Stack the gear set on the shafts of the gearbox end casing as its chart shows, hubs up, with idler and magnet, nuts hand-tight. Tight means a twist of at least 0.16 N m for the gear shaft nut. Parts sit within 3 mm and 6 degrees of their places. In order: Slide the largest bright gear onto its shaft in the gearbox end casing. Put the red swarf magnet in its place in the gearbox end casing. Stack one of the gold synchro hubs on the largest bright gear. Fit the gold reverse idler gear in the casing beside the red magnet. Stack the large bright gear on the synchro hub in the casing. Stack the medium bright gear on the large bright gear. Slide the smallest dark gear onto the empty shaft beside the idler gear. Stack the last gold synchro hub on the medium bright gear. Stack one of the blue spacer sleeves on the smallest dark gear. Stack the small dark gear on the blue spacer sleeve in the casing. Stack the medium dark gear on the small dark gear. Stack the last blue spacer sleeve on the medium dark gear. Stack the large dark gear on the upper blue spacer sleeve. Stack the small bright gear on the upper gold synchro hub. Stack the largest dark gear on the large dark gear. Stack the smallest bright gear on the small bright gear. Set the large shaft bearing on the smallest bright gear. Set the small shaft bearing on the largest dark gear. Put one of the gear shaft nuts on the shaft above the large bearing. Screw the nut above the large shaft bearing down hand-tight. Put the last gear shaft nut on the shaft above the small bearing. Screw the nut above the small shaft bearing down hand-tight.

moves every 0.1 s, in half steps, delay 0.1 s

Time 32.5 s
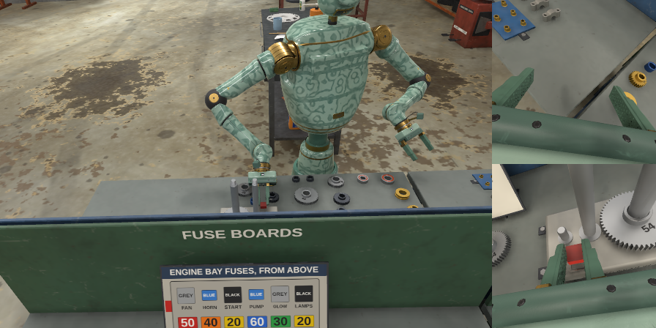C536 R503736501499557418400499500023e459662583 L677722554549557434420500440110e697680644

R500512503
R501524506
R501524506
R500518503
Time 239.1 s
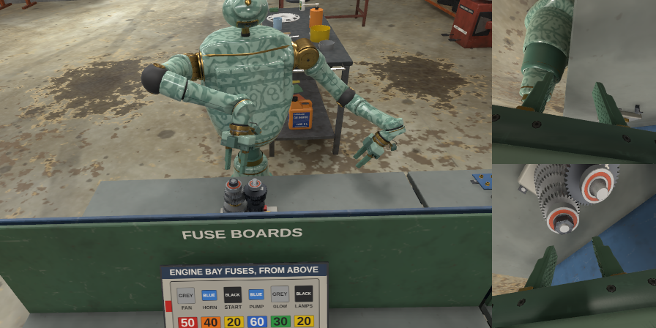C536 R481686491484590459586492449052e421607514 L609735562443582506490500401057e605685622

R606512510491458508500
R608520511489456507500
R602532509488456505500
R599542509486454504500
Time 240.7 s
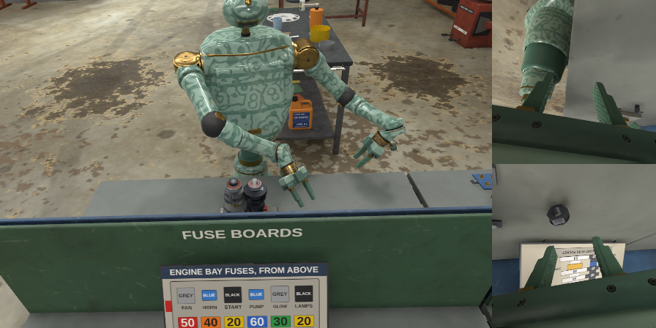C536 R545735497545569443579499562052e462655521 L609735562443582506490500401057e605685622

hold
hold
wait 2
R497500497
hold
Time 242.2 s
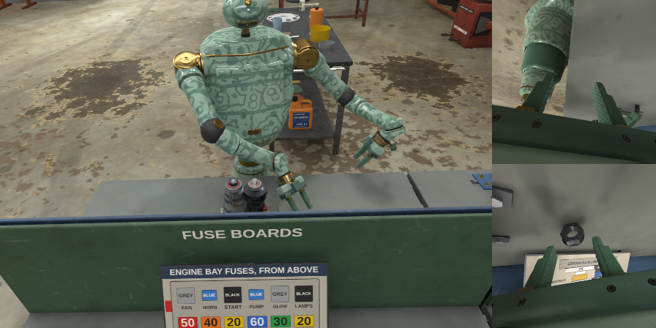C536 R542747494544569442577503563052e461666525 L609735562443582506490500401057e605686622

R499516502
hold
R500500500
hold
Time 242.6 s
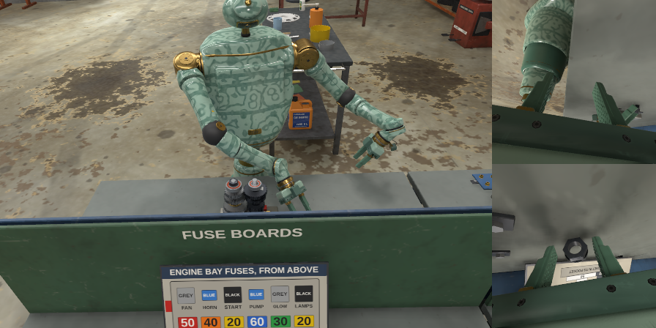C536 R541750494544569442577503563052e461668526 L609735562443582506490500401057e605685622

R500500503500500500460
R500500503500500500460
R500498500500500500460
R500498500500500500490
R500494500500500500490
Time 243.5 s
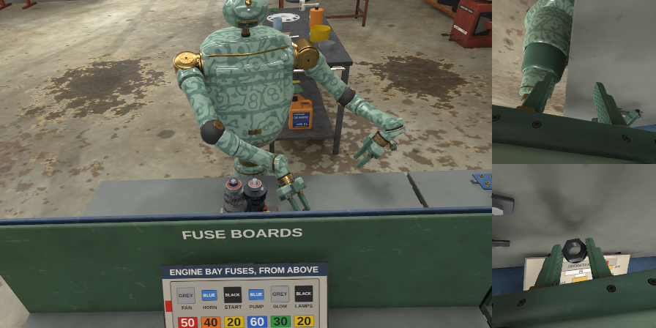C536 R541744495544569443577503564034e459664523 L609735562443582506490500401057e605685622

R471402507511456527500e474364447
R461406509515444535500e491334461
R460416508516444537500
R461420507515448535500e506356502
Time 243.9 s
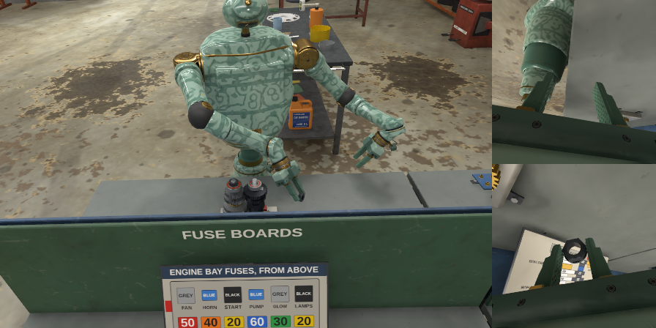C536 R536723496545581462553510584034e453637513 L609735562443582506490500401057e605685622

R461416504512448536500e480408502
R455408504511444537500
R451404506507440539500
R451400506503438541500
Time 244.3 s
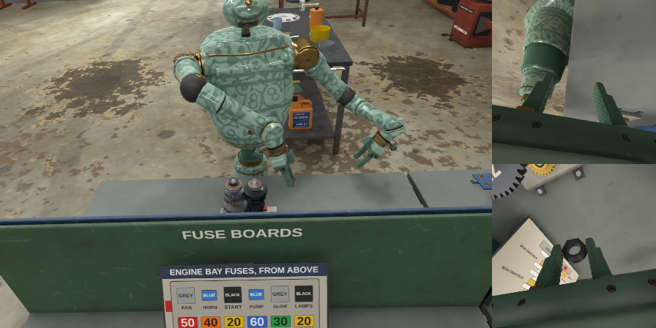C536 R527705497531594486513510599034e450615513 L609735562443582506490500401057e605685622

R453400503497440542500
R452398499491438539500
R449400497485436540500
R448400494478434539500e503428531
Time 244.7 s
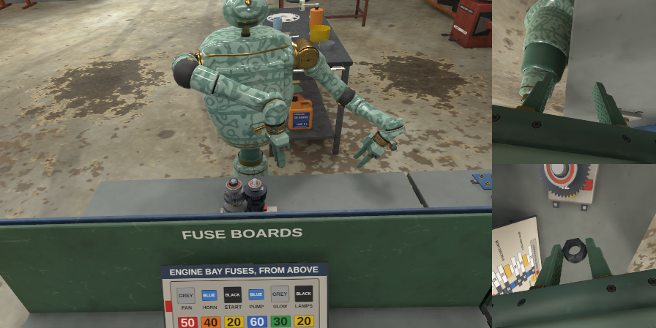C536 R516683498507599493464509593034e447603515 L609735562443582506490500401057e605685622

R449414492471432538500
R449434489465428536500
R453466485459426531500
R457500483454422524500
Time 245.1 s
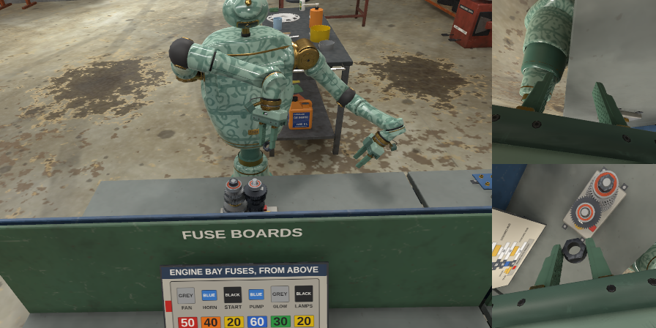C536 R505664496489595470420509560034e444590521 L609735562443582506490500401057e605686622

R461536484452424517500
R469564485453428510500
R478578489457434506500
R483582496462440502500
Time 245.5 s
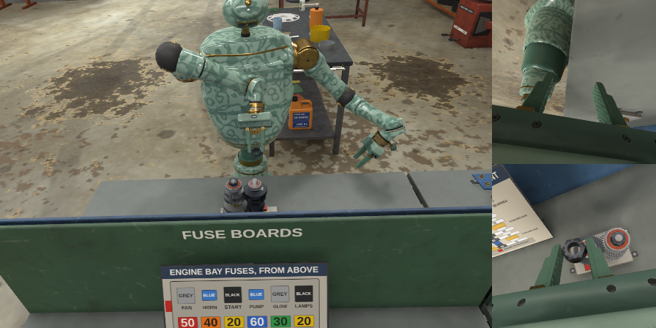C536 R497671493504576435400507503034e433594518 L609735562443582506490500401057e605686622

R487570500469450500500e451592475
R490552500477464499500e449588484
R493534499486478499500e458564491
R497514500493490499500e481530498
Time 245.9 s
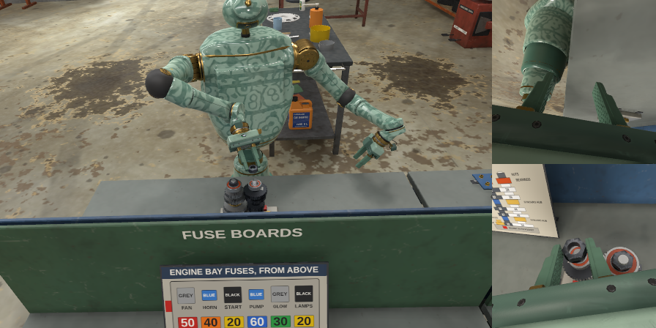C536 R494686492529559425407501464034e423613512 L609735562443582506490500401057e605686622

hold
hold
hold
hold
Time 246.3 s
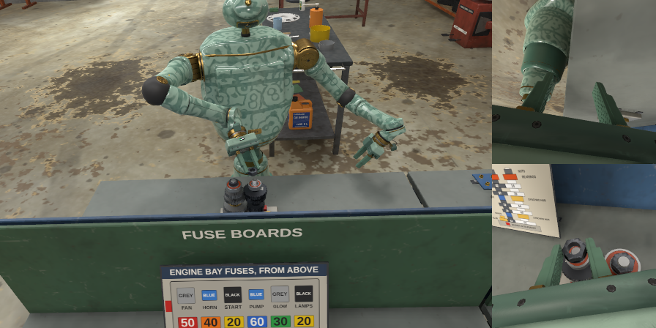C536 R494688492533557425408500460034e420617512 L609735562443582506490500401057e605686622

R504514493e497522497
R510530488e494546495
R508532491e498542496
R503522497
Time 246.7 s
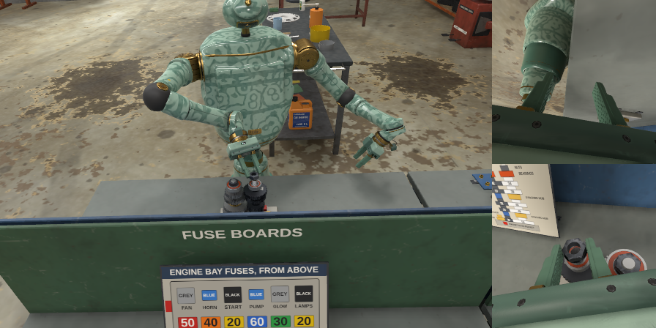C536 R495692490532557425408500460034e420622511 L609735562443582506490500401057e605686622

R499520502
R499518502
hold
R499502502
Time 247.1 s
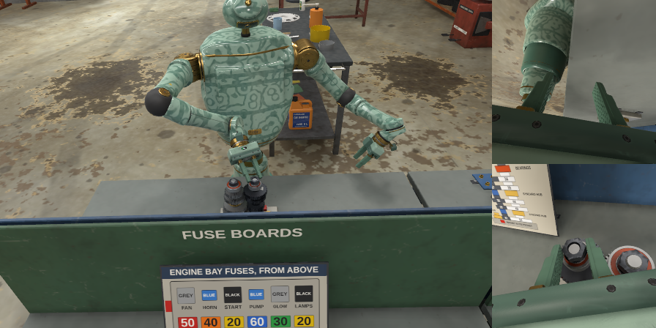C536 R495696490533557424408500460034e421626511 L609735562443582506490500401057e605686622

hold
hold
R499502502503500500518
hold
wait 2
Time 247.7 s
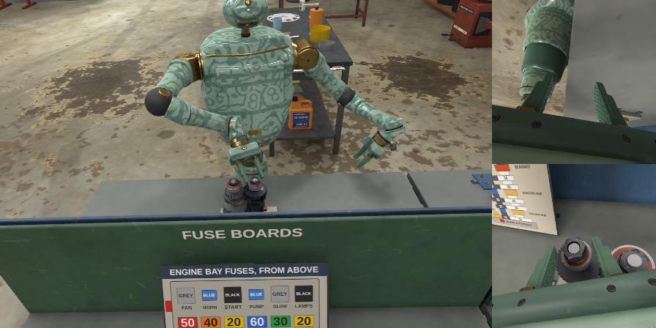C536 R495697490533557425408500460052e421626511 L609735562443582506490500401057e605686622

R495492512
R486482533
R481476539503498503500
R486478533512492510500
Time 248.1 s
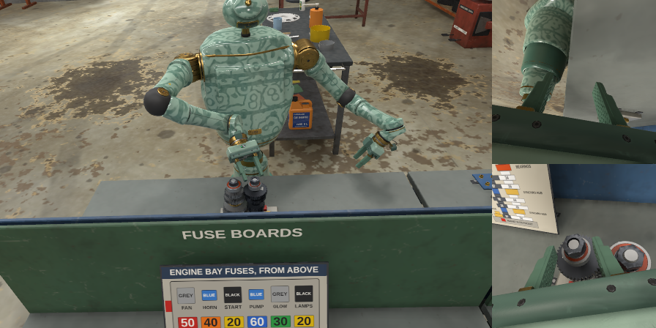C536 R494695493533558425408500460052e419626511 L609735562443582506490500401057e605686622

R492484519520488517500
R499490504523486516500
R503494497524484518500
R504494493526484519500
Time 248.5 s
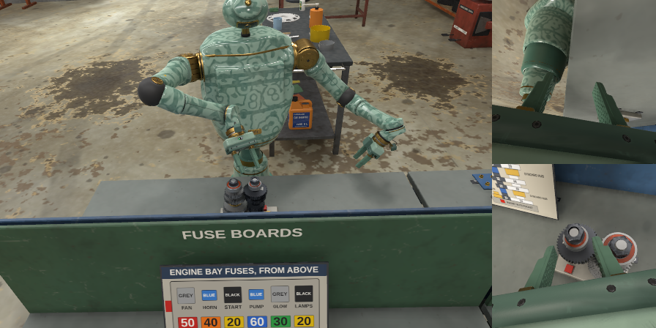C536 R492692498532570436412497453052e416616513 L609735562443582506490500401057e605686622

R505494491526484519500
R505496491526484519500
R505496491526484519500
R505494491524484518500e513484503
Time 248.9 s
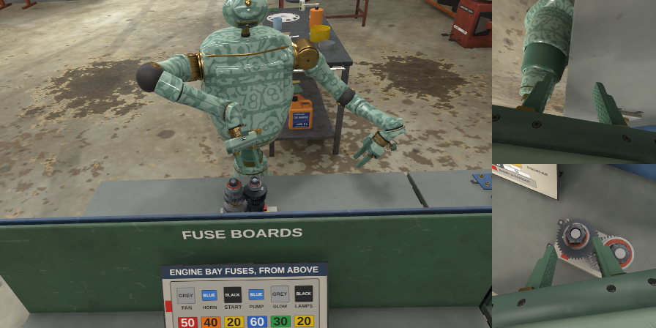C536 R493691496528585455419496441052e418605515 L609735562443582506490500401057e605686622

R505496491524484518500e514496499
R503500490525484520500e524498496
R503500490523484522500
R504500493523484522500
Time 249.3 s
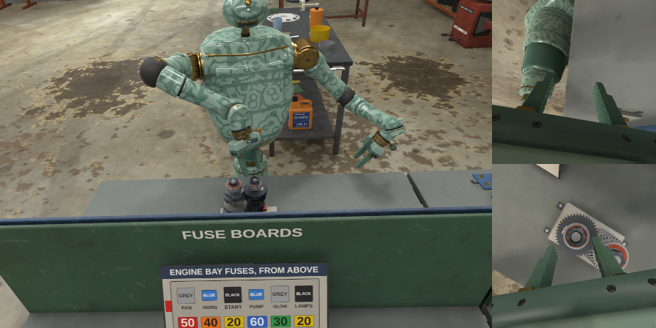C536 R494690494520595475427497431052e422602515 L609735562443582506490500401057e605685622

R502502494522484521500
R501504493519486518500
R501502493516488516500
R500502497513490513500
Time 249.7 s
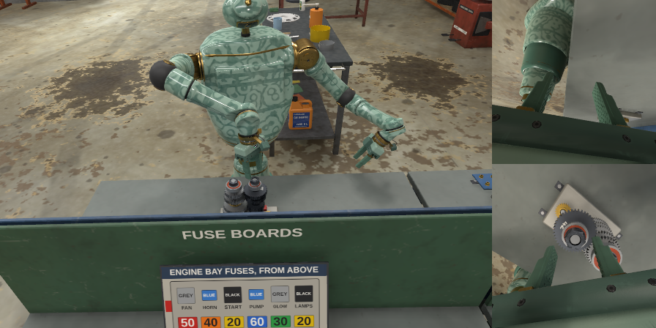C536 R494691492506600493437499423052e429605514 L609735562443582506490500401057e605686622

R501502498506494508500
hold
hold
hold
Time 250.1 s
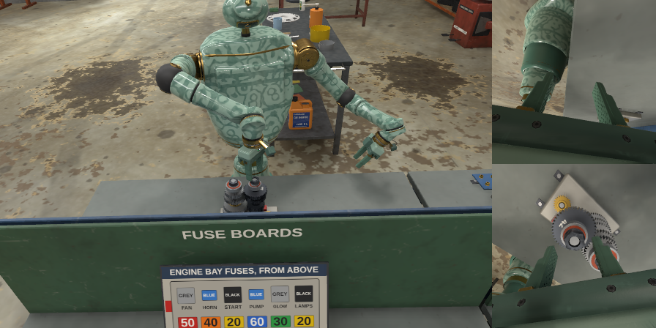C536 R495691491500600500440500420052e433607513 L609735562443582506490500401057e605686622

hold
hold
R499498502
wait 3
R502512501
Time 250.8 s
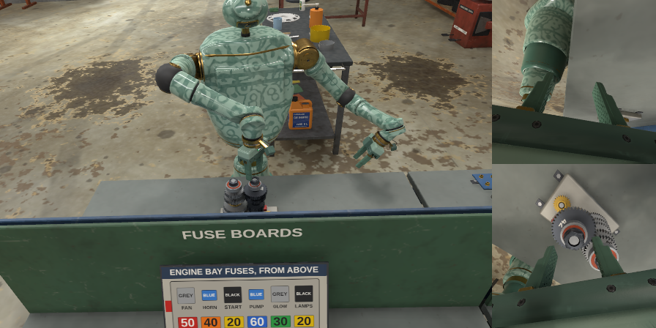C536 R495691491500600499440500420052e433607513 L609735562443582506490500401057e605685622

R500524500
R500526500
R500522500
R500512500
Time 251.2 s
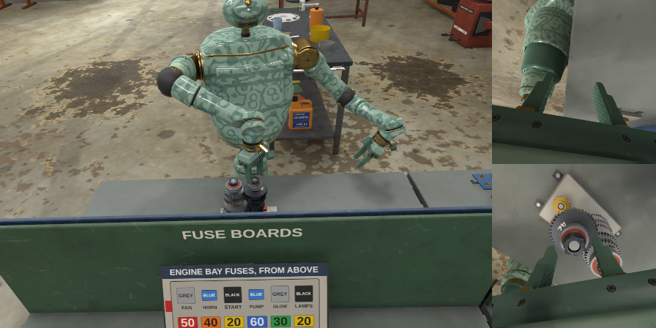C536 R495696491500600499440500420052e434610512 L609735562443582506490500401057e605685622

R500502500500500500500e504496501
hold
hold
R499500502500500500460
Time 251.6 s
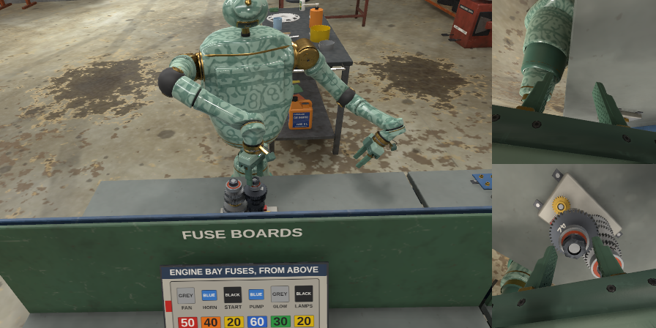C536 R495697491500600500440500420052e434610512 L609735562443582506490500401057e605685622

R499500502500500500460
R500498500500500500460
hold
R500498500500508500500
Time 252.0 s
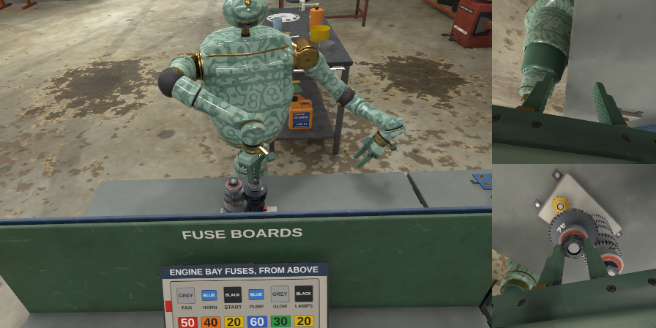C536 R495697491500600500440500420029e434610512 L609735562443582506490500401057e605685622

R500498500500544500500
R500498500500584500500e506492502
R500498500501600498500e502496501
R500498500501604498500e504494501
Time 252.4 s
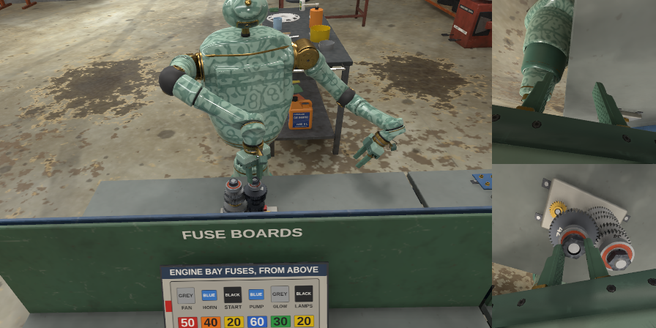C536 R495697491500600500412500453029e435609512 L609735562443582506490500401057e605686622

R500498500500604500500e500500500
R500498500500604500500e498504499
R500498500500606497500e497498500
R499498502498604499500e497498500
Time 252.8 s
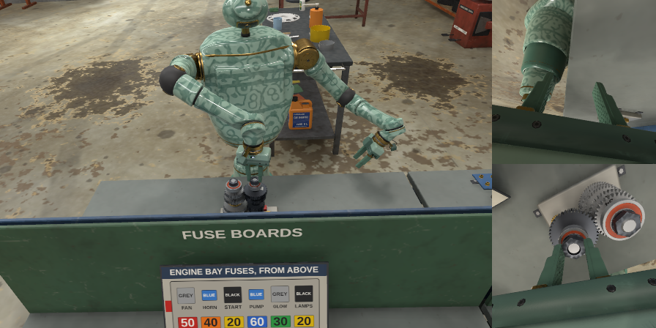C536 R495697491500600500405500530029e436609513 L609735562443582506490500401057e605686622

R499498502500604500500e500500500
R499498502501606498500e502496501
R499498502498604499500e500498500
R499498502500604500500e496504499
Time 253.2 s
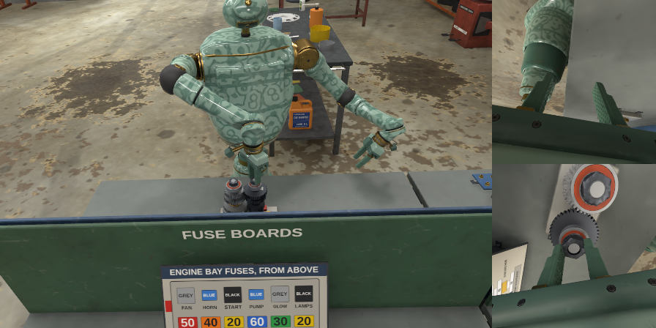C536 R495697491500600500457500590029e436608513 L609735562443582506490500401057e605686622

R499498502501604498500e493504499
R499498502498606499500e499496502
R499498502498604499500e500498500
R500498503501604498500e497500500
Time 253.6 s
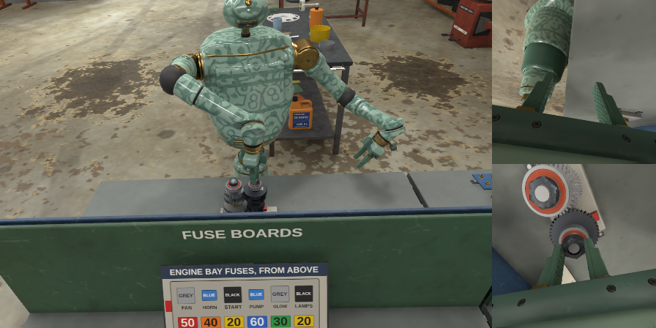C536 R495697491500600500535500594029e436608513 L609735562443582506490500401057e605686622

R500498503501604498500e500500500
R500498503500604500500e500500500
R500498503500604500500e497500500
R500498503500606497500e500498500
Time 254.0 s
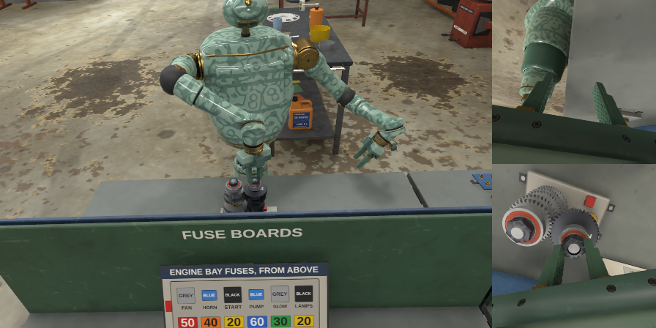C536 R495697491500600500592500540029e436608513 L609735562443582506490500401057e605686622

R500498503498604499500e499496502
R500498503498604499500e497500500
R500498503500604497500e500498500
R500498503500604497500e502494501
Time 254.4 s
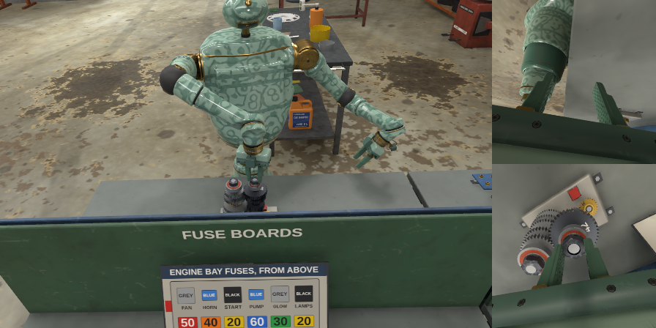C536 R495697491500600500592500462029e436608513 L609735562443582506490500401057e605686622

R500498503498604499500
R500498503498598499500
R500498503498560499500
R500498503498522499500
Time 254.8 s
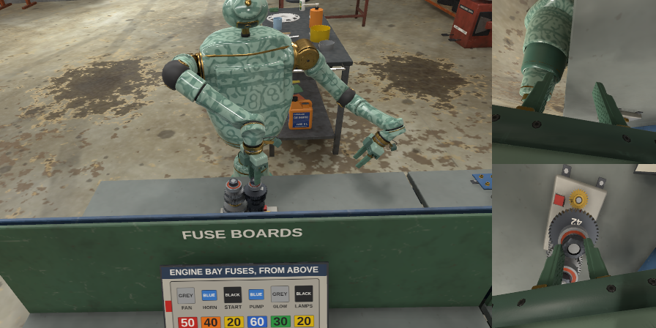C536 R495697491500600500541500409029e439604514 L609735562443582506490500401057e605686622

hold
hold
R500498503498498499516
hold
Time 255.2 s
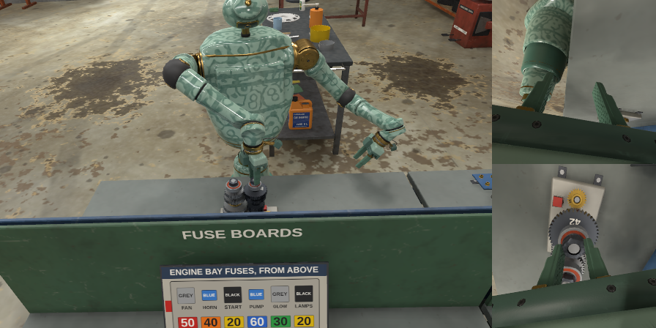C536 R495697491500600500539500408034e439604514 L609735562443582506490500401057e605686622

hold
R498500499500500500500
R498500499500492500500
R500500500500456500500
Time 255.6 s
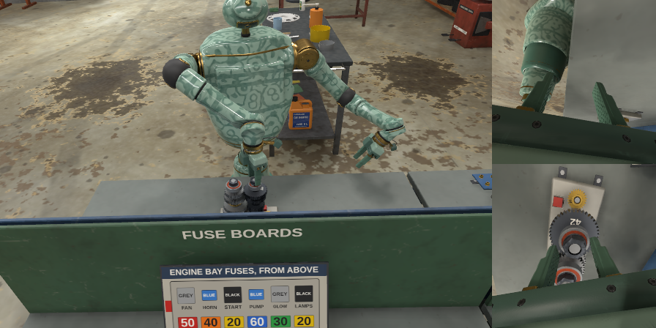C536 R495697491500600500540500408045e439604514 L609735562443582506490500401057e605686622

R500498503500416500500
R499500502500398500500
R500500500500396500500
R500500500500398500500
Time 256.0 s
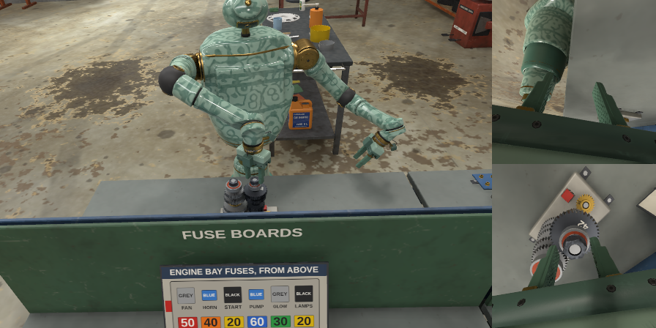C536 R495697491500600500591500459045e434611512 L609735562443582506490500401057e605686622

R500500500500396500500
R499500502500394500500
R499500502500394500500
R500498503499396502500
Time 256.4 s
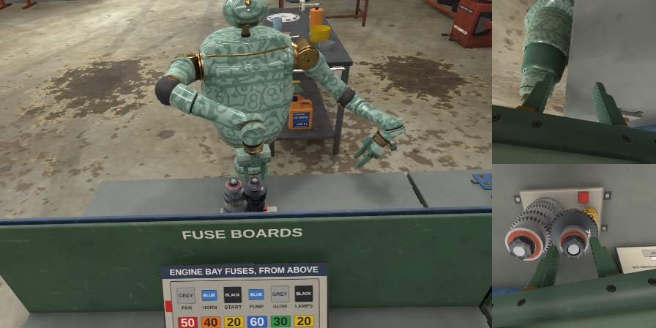C536 R495697491501600500593499538045e430618511 L609735562443582506490500401057e605686622

R502498501499398502500
R500500500500398500500
R500500500500396500500
R499500502500394500500e496524499
